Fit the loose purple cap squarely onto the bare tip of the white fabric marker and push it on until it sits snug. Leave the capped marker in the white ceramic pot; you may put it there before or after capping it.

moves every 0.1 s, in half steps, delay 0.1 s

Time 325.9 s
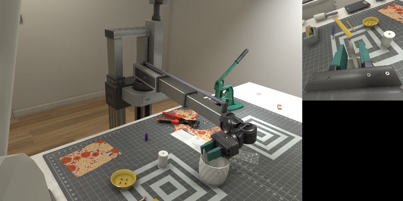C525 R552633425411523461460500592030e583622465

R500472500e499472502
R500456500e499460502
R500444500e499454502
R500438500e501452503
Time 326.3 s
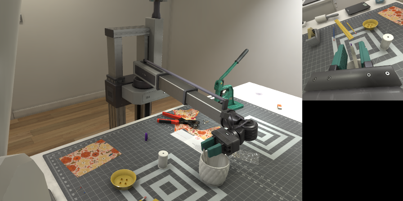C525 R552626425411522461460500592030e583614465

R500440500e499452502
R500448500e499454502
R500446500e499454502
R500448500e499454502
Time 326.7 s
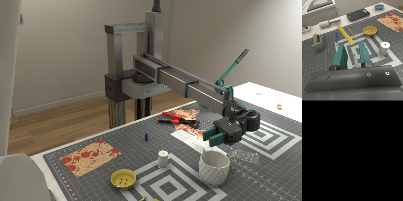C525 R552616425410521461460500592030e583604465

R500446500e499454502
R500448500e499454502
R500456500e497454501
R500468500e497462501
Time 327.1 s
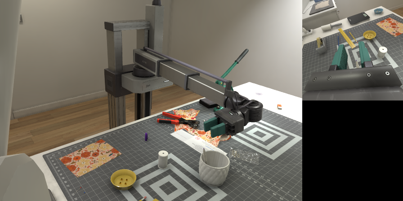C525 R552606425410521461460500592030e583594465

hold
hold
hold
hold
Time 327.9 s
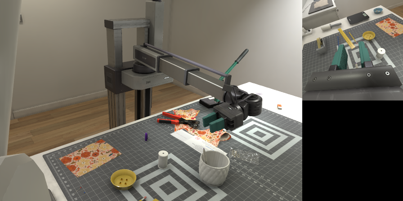C525 R548605426411527462460498592030e579592466

R420546536522504478500
R413550544524504474500
R415552549523504471500
R420554554523504471500
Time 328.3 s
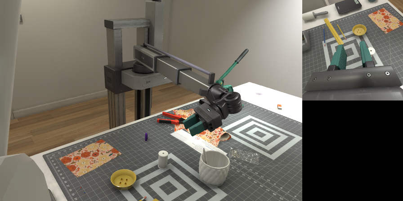C525 R531615435417547470462491592034e561592472

R421554559524504470500
R426552564523504467500
R430552568521502466500
R435550573520502465500
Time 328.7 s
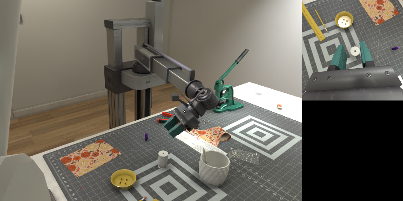C525 R516625448430569481461485591034e541592481

R439548577520502463500
R445546584520502459500
R450540587520500456500
R456536592516500454500
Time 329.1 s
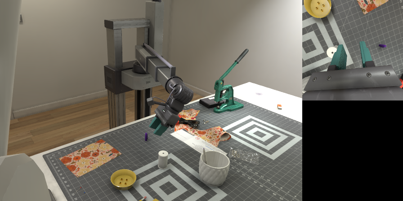C525 R504634465452587492457484589034e522592493

R463534598514500453500
R472526600512500450500
R480520599510500449500
R488510583506500456500
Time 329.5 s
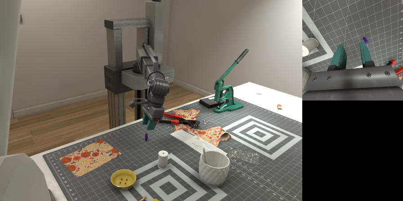C525 R498640485485599499452494588034e502592511

R493504559503500468500
R497502532500500482500
hold
R500500500
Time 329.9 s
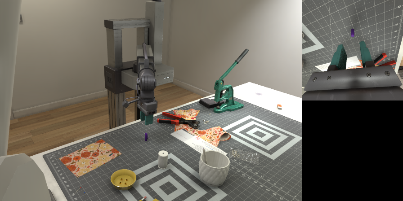C525 R497641494500600499452501588034e496592519

hold
hold
hold
R500504500
R500516500e501516498
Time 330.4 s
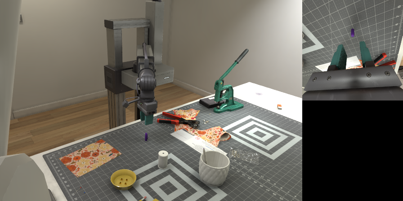C525 R497641494500600500452500588034e496592519

R500532500e501532498
R500548500e501542498
R500558500e500546500
R500560500e501546498
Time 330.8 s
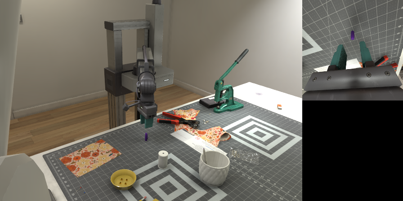C525 R497647494500600500452500588034e496600519

R500560500e501546498
R500560500e500546500
R500558500e501546498
R500556500e501546498
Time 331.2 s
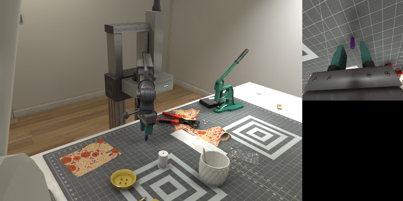C525 R497658494500600500452500588034e496610519

R500546500e501546498
R500528500e501528498
hold
hold
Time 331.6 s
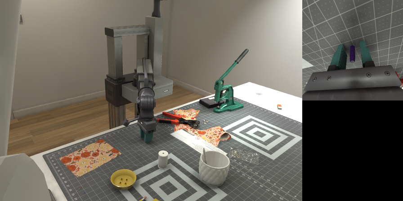C525 R497665494500600500452500588034e496616519

hold
hold
R500500500500500500466
hold
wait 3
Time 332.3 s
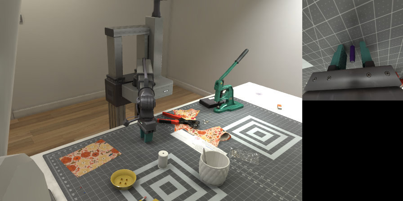C525 R497665494500600500452500588030e496616519

hold
hold
hold
hold
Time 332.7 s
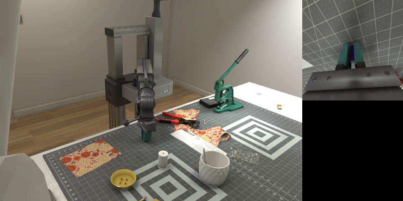C525 R497665494500600500452500588010e496616519

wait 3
R500498500
R500492500e499492497
R500480500e499480497
R500466500e499466497
R500454500e501458498
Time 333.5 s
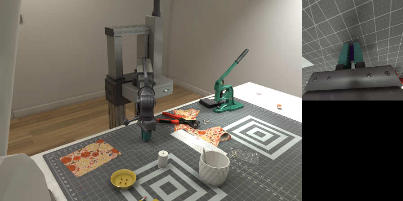C525 R497662494500600500452500588010e496612519

R500444500e501452498
R500438500e501454498
R500440500e499454497
R500440500e499454497
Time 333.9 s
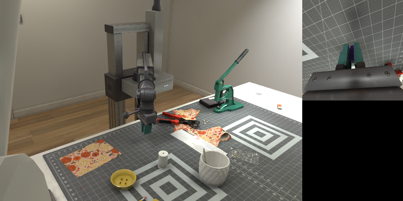C525 R497652494500600500452500588010e496602519

R500442500e499454497
R500440500e499454497
R500440500e499454497
R500440500e501454498
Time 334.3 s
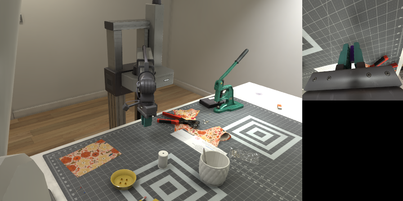C525 R497642494500600500452500588010e496592519

R500440500e501454498
R500440500e499454497
R500440500e499454497
R500440500e499454497
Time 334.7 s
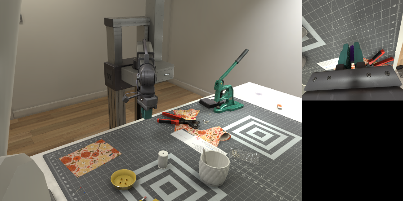C525 R497632494500600500452500588010e496582519

R500448500e499454497
R500458500e501458498
R500476500e501476498
hold
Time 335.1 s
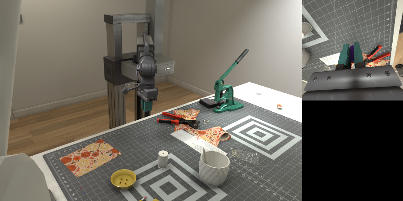C525 R497623494500600500452500588010e496574519

hold
R513500482500502496500
R529500463501502489500
R546500438500502487500
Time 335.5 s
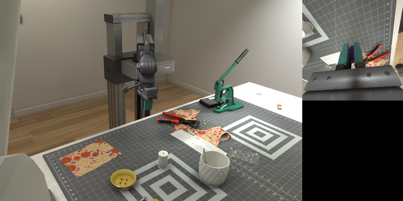C525 R499623491502600500452501588010e497574515

R553498424501502485500
R559496413501504485500
R560496411501504485500
R562498412500504487500
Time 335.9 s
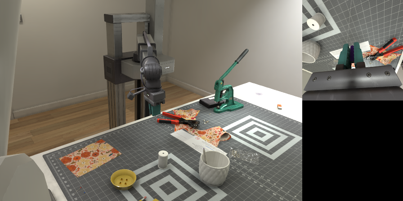C525 R510623475512599500455505589010e502574498

R562496412500502487500
R563496413500502487500
R562496415502504487500
R562496417502504487500
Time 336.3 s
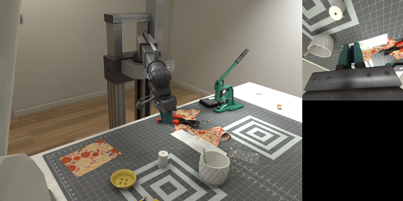C525 R522622457521598501457509590010e510574480

R565496414502504487500
R566496417501504489500
R565496418503504490500
R567494419503504490500
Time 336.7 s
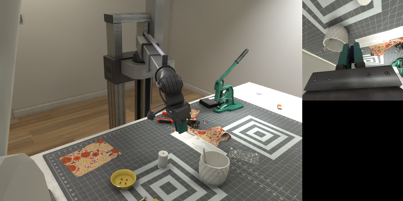C525 R536621440528596502460510591010e519574462

R568494422503502490500
R555494438502502492500
R540496455501502494500
R521498477
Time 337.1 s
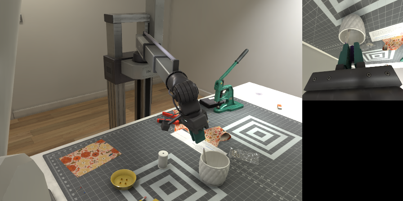C525 R548620425534594503462511592010e527574447

hold
R500498500
hold
R500502500
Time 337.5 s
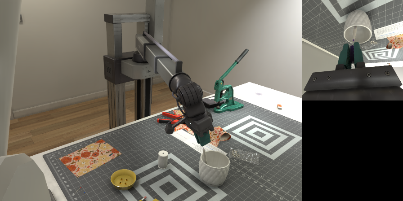C525 R550620423535594503463511592010e527574447

R500510500e500510500
R500524500e498524499
R500532500e498532499
R500530500e498530499
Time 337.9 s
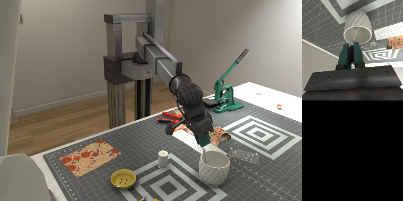C525 R550623423535594503463511592010e527578447

R500516500e500516500
hold
hold
R504500502496502503500
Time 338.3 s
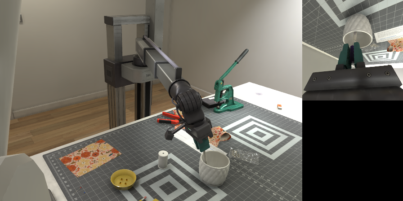C525 R550626423535594503463511592010e527580447

R509504504492502507500
R512506508490504511500
R512506508488504512500
R511504505488504512500
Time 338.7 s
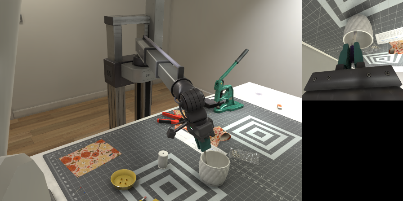C525 R551627424530595497464514592010e531580451

R513504506488502512500
R513502506488502512500
R510502507488502512500
R511502505488502510500
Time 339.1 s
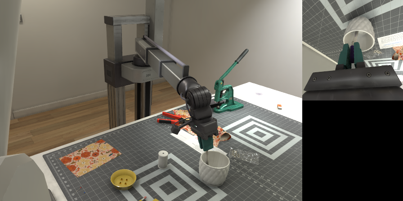C525 R554627426522597488464519591010e537580456

R511502505491500509500
R509502504497500510500
R508504502505500512500
R508506502512500512500
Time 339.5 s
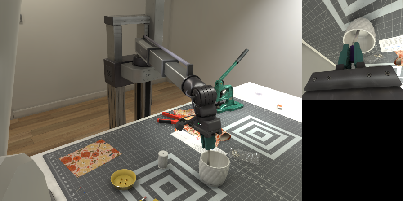C525 R556628427515598484463520591010e542580458

R508506502514498512500
R508504502513498513500
R508504502513500513500
R508502502512500512500
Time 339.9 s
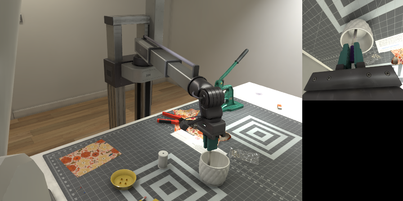C525 R557629427506600494461508592010e547580453

R506502501511500510500
R504500502
R502500501504500502500
hold
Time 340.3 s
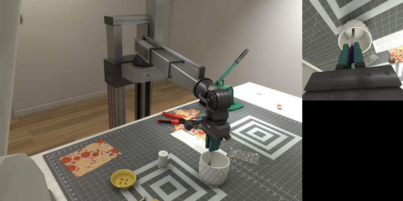C525 R558629427500600500461500592010e550580451

hold
R500502500
R500508500e502508501
R500518500e502518501
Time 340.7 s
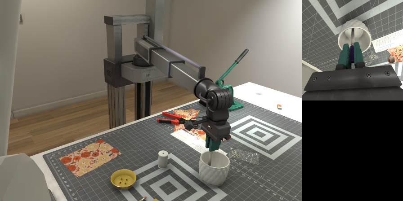C525 R558629427500600500461500592010e550581451

R500520500e502520501
R500514500e502514501
hold
hold
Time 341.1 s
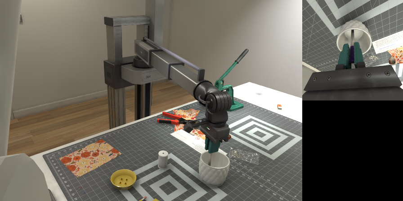C525 R558632428500600500461500592011e550583451

hold
hold
hold
R501506498
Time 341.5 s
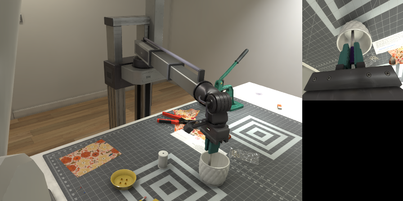C525 R558632428500600500461500592010e550583451

hold
hold
R502504496
hold
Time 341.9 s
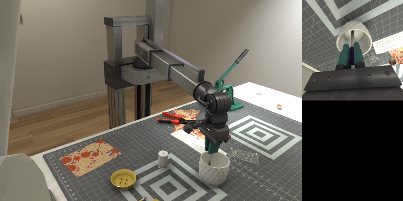C525 R558632428500600500461500592010e550584451

hold
hold
R501498498
R501490498e502488501
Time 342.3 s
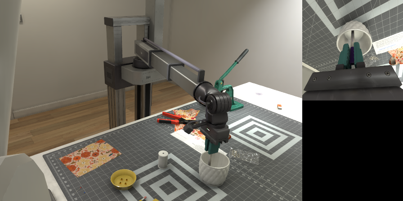C525 R558632428500600500461500592010e550584451

R501484498e502482501
R500484500e502486501
R500494500
hold
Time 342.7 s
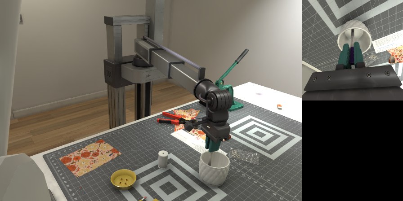C525 R558630427500600500461500592010e550581451

hold
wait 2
R496500498502500496500
R491500496504500493500
R485498495505500489500
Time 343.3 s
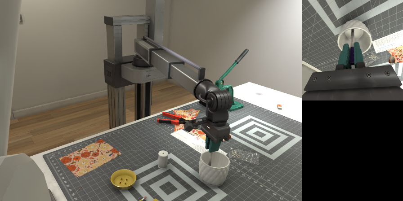C525 R558630427502600501461500592010e548581450

R481498493507500486500
R479498492507500486500
R482498491505500485500
R486498493504500487500
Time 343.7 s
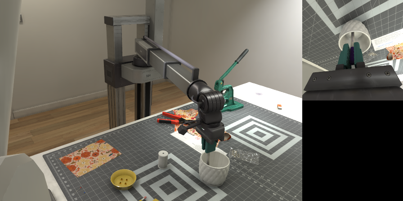C525 R554629426511599505461500592010e541581447

R487496496505500489500
hold
hold
hold
